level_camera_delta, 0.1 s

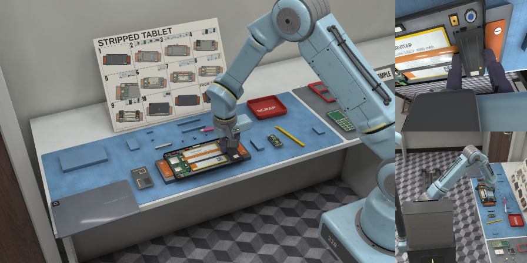R 65 841 1040, 2 100 1, 92 -2 39, 32. Base. Camera 877, -1 60 80, 100 2 0

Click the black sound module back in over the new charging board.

R500502500500500500515 B500500500
